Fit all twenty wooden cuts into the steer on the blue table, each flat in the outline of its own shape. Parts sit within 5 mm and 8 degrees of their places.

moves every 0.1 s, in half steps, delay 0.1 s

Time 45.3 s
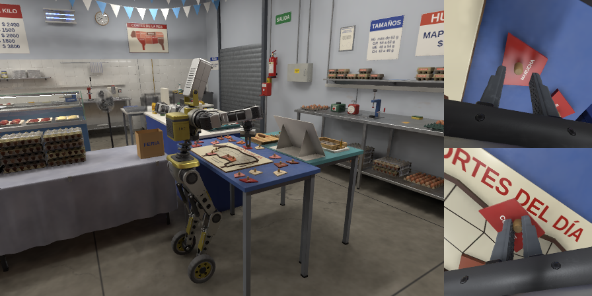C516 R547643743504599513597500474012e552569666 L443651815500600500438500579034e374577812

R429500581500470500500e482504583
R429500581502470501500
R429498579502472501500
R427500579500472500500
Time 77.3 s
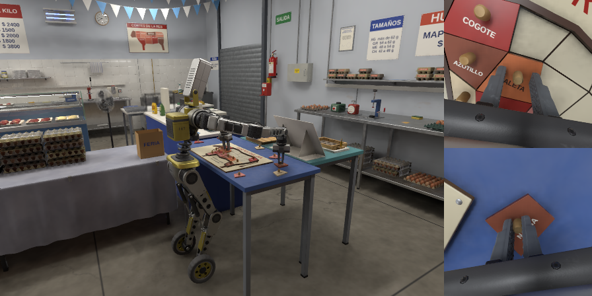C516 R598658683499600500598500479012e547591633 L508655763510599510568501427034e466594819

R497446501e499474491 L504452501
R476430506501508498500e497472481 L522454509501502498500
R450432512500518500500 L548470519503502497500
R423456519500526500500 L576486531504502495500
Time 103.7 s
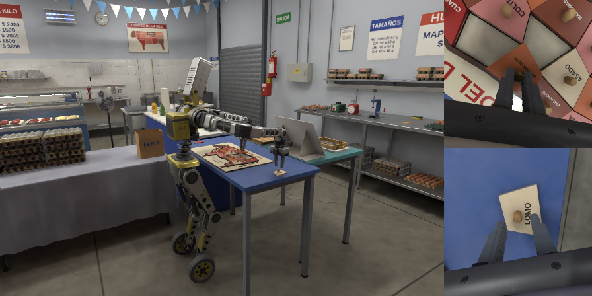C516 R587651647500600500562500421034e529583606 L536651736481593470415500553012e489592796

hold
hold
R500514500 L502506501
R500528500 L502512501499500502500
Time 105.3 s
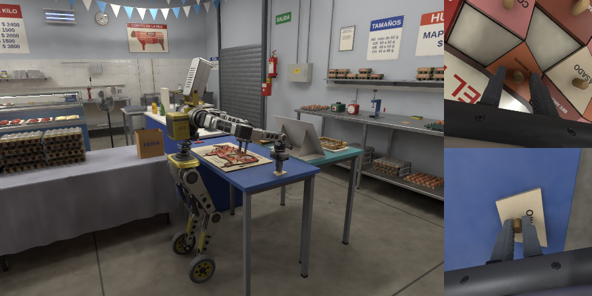C516 R587658647500600500562500421012e530585607 L537655737481593469415500552034e489594795

R500458500 L500462500
R496438511500506500500 L491450511501498498500
R481430531499518502500 L475460531503496499500
R471442551500528500500 L457478554505492498500
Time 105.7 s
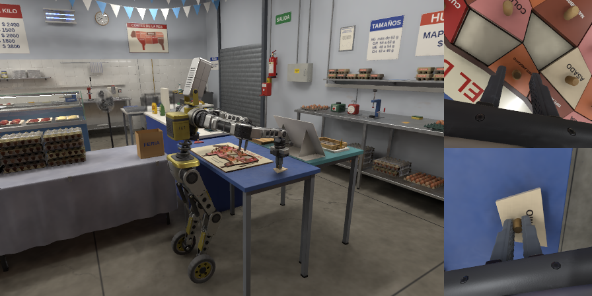C516 R587651647500600500560500420012e529584606 L536648737482593469414500552034e488590797

R467470560500534500500 L441492571505488498500
R463494565499538502500 L432500583506484496500e426484582
R462502567499540502500e519498516 L429502586508484497500
R462500567500540500500e520500521 L426502587507484499500
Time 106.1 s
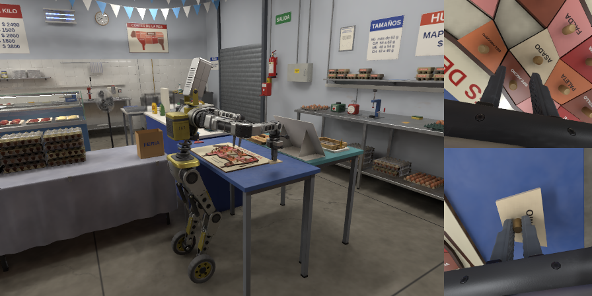C516 R580643660500600500540500408012e531583608 L525646752487595472410501544034e476587813

R462498567500540500500e523500524 L428500588507484499500
R461502564500540500500e522506526 L428502588507486499500
R465500566502540501500 L429502586509486499500
R462500567502538501500 L429500586509484499500
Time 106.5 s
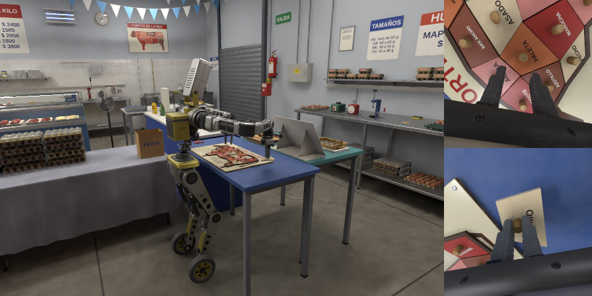C516 R572643674500600499511499401012e535583612 L510646770492597475406501533034e456584826

R462500567500538500500 L429500586509484499500
R463500565500540500500 L429502586509486499500
R463500565500540500500 L429502586509486499500
R462500567500540500500 L429500586507484499500
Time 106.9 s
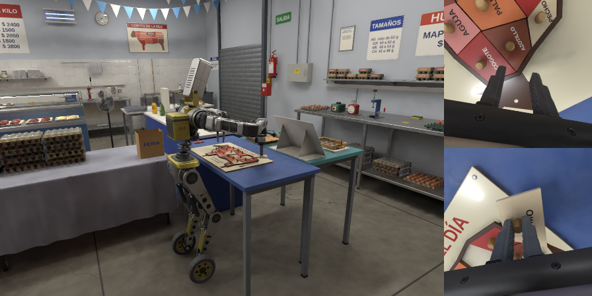C516 R565643688500600500483500402012e541585620 L495646789496598481403501522034e433583833

R462500567500540500500 L429500586506484500500
R463500565500540500500e525504551 L428502588508486501500
R463500565502540501500e524502559 L429502586509486499500
R464500568502538501500 L429500586509484499500
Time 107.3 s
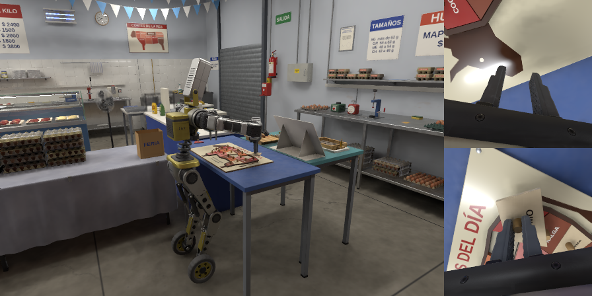C516 R557643702500600500455500411012e547587631 L479646807499599486401500511034e411581831

R462500567500538500500 L429500586508484501500
R465506561500538500500 L428500588510484502500
R469516555500534500500 L428500588510484502500
R478530539500524500500 L429500586508484501500
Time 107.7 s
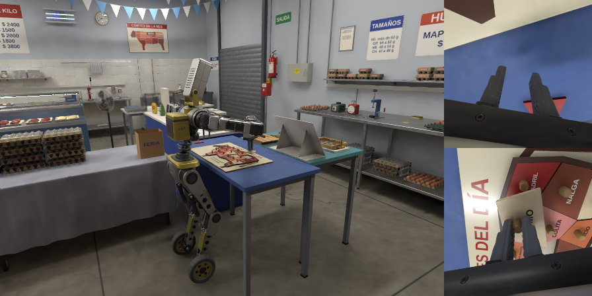C516 R549644716500600500432500427012e551589644 L464646826500600492400500500034e393580825

R490544520502512501500 L429502586508486501500
R498540506e497514501 L436512578508488501500e466502478
R501520498e498506499 L449528562506488500500
L467532540504492500500
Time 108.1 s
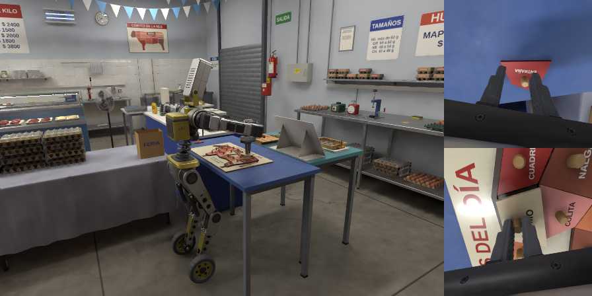C516 R546652722500600500424500435012e551593649 L448648846501600498401500488034e382579819

hold
L497504503
hold
hold
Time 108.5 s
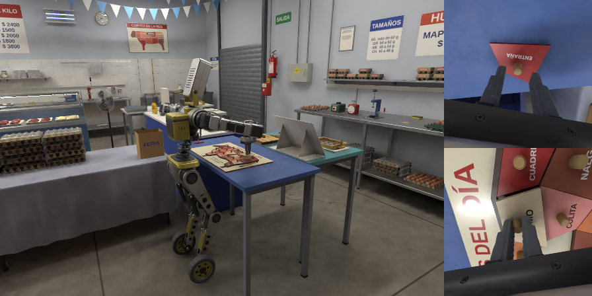C516 R546652721500600501424500435012e551593649 L445651849501600500401500486034e382579819

R500508500498500499500 L502514501
R500514500 L502528501501500503500
R500516500 L500532500
R500514500 L500526500
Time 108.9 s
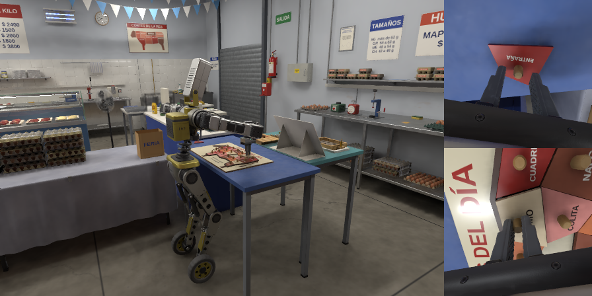C516 R546654721500600500424500435012e551594650 L445656849499600500401499486034e383579820

R500508500 L500516500
R502504501 L500510500
hold
hold
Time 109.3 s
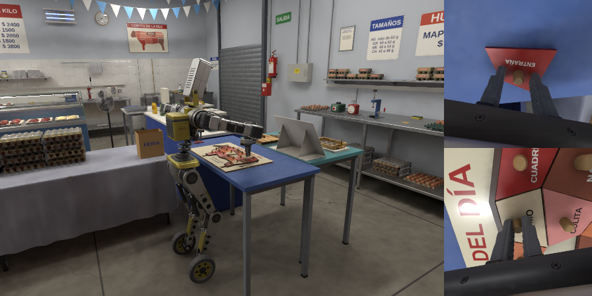C516 R546655721500600500424500435012e551595650 L445658849499600500401499486034e384579820

R500502500500500500522 L500500500500500500466
hold
hold
hold
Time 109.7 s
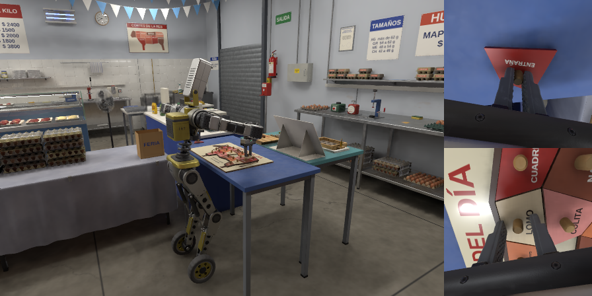C516 R546656721500600500424500435034e551595650 L445658849499600500401499486012e384579820

R500494500 L500494500
R500468500 L500472500
R501442496 L503448497
R504446478 L515432478500506500500
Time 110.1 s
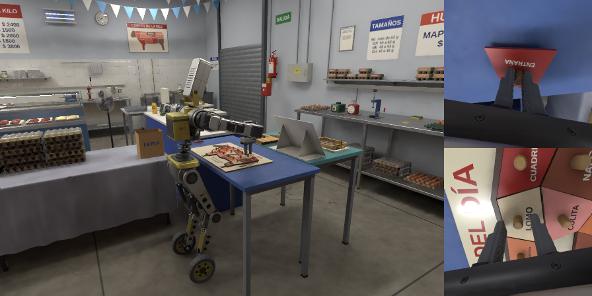C516 R547651722500600500424500435034e551594650 L445654849499600500401500486012e383579820

R508464458 L530430458498514499500
R513468436 L547454432498522499500
R516462422 L555484417500526500500
R517460414 L561500408500528500500
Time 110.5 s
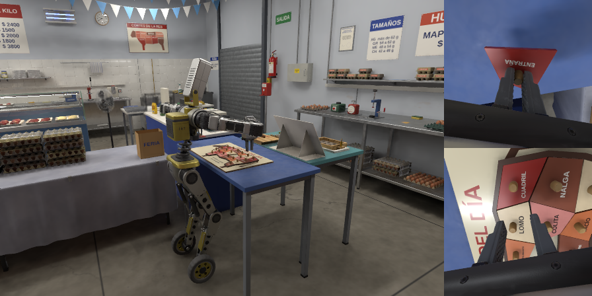C516 R548642711500600500424500435034e550589641 L453643839500600500400500497012e383579819

R517460414 L563502407498530499500
R517460414 L563502409498530499500
R517460414499502502500 L563500409500528500500
R517460414 L561500408500528500500
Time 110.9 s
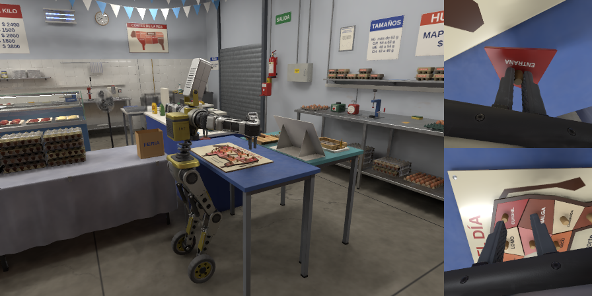C516 R552632690500600500424500436034e540583619 L467643816500600500402500521012e396580827

R518460417 L561500408498530499500e592504533
R516460416 L563500409498530499500e605496527
R516460418 L563498409500528500500e612500521
R514468428 L561500408500528500500e618508511
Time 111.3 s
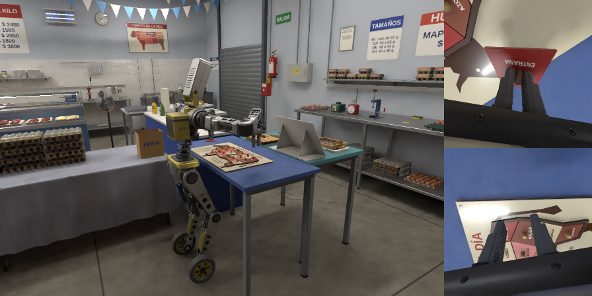C516 R556624672500600500423500436034e529580606 L480643797500600500409500542012e419581833

R512474444 L561500408498530499500e620506501
R506486470 L563500409498530499500
R504496491 L563500409500528500500
R503500499 L563500409500528500500
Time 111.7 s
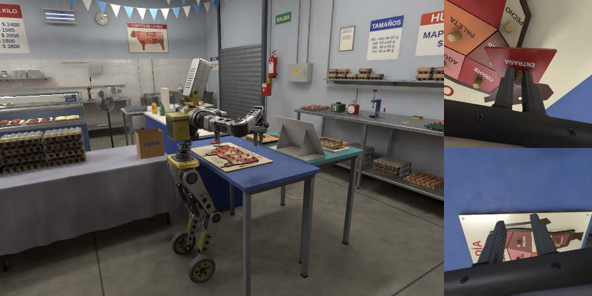C516 R557620665499600500423500436034e524579602 L492643779499600500419499558012e439582832

L563500409498530499500
L563500409499530497500
L563500409499528497500
L561500408498528499500e591498433
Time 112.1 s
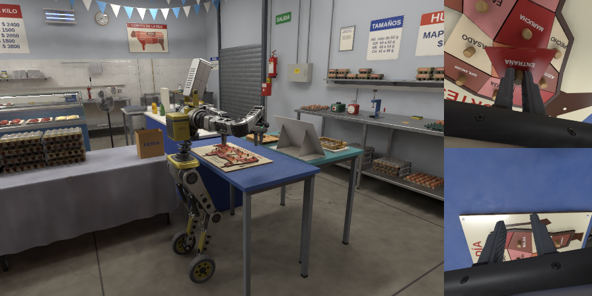C516 R557620665500600500423500436034e525579602 L505643760500600500433500575012e464583822

L561500408498530499500
L563500409500530500500
L559502412500528500500
L551510426499524497500
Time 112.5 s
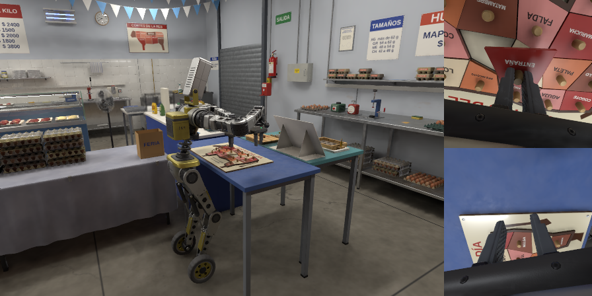C516 R557620665500600500423499436034e524578602 L518643740499600500451499587012e483583806

L539522447499518497500
L520536471
L506544491
L500532500
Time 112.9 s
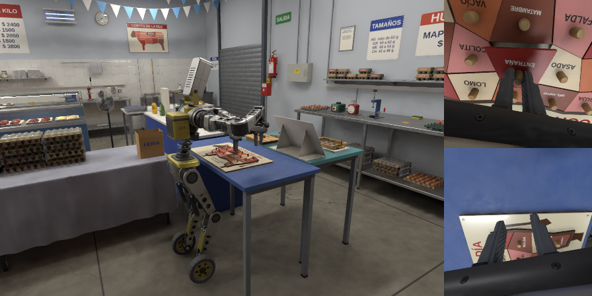C516 R557620665500600500423500436034e524578602 L524649730500600500460500592012e491586793

L501512503
hold
hold
L499506502
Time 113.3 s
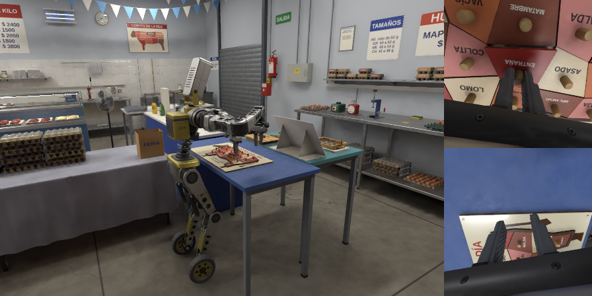C516 R557620665500600500423500436034e524578602 L524652730500600500460500592012e491588793

L499512502
L500514500
L500514500
L500510500
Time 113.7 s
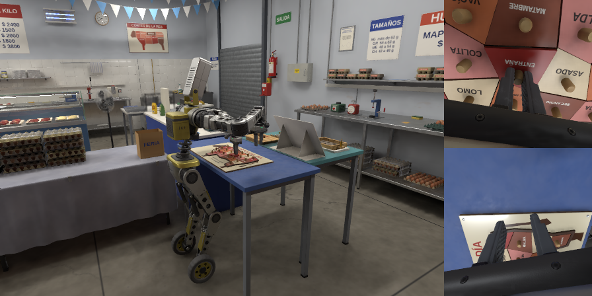C516 R557620665500600500423500436034e524578602 L524655730500600500460500592012e491590793

hold
L500502500
hold
hold
L500500500500500500522
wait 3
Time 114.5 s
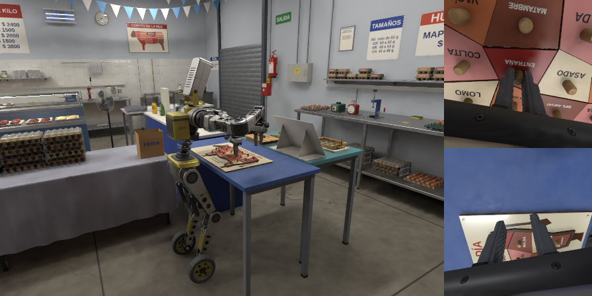C516 R557620665500600500423500436034e524578602 L524655730500600500460500592012e491590793

hold
hold
hold
hold
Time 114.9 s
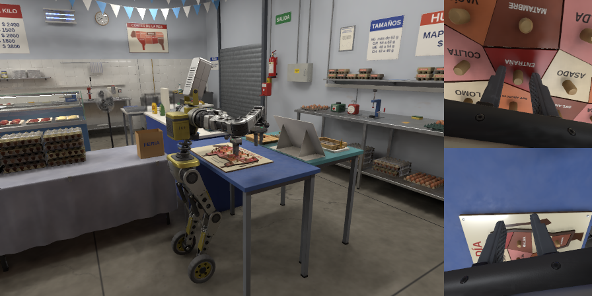C516 R557620665500600500423500436034e524578602 L524655730500600500460500592034e491590793

L500494500
L500468500
L499442504
L488440519
L479448537
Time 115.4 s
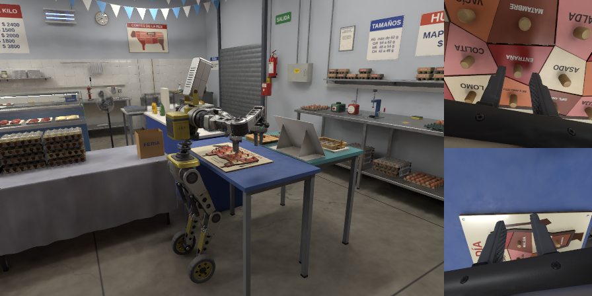C516 R557620665499600500423500436034e524578602 L524647731500600500460500592034e490585796

L468446558
L461436571
L459430576
L459430576
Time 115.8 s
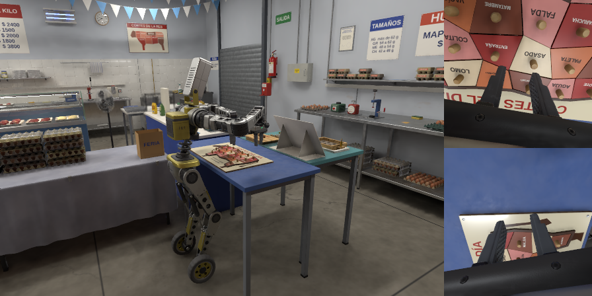C516 R557620665499600500423500436034e524578602 L518637741501600500460501592034e484580805

L463440565
L472454549
R500500500 L485474526
L496492509
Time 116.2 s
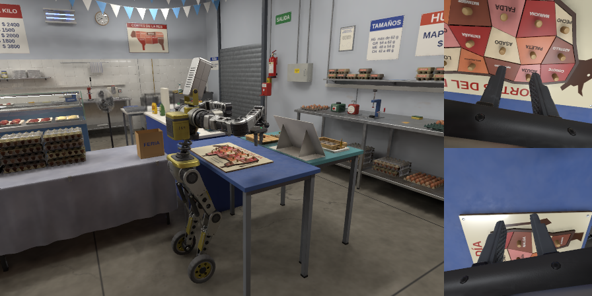C516 R557620665499600500423500436034e524578602 L511624755501600500460501592034e472574817

hold
hold
hold
hold
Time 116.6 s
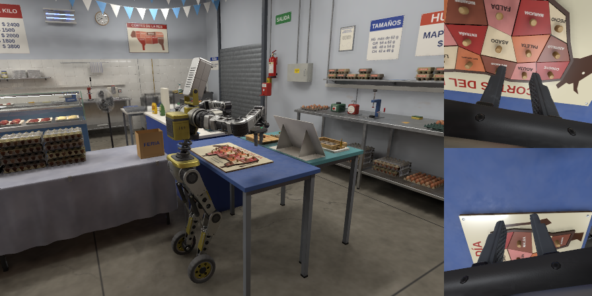C516 R557620665500600500423500436034e524578602 L510623756500600500460500592034e471573817

hold
hold
hold
hold
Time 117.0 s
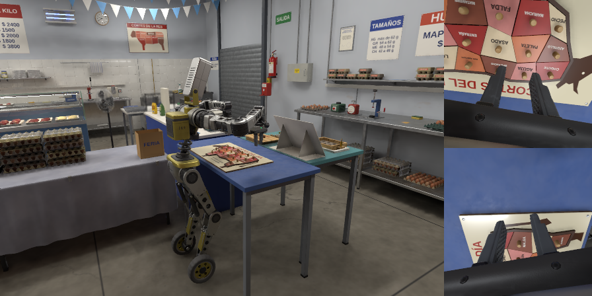C516 R557620665500600500423500436034e524578602 L510623756500600500460500592034e471573817

done
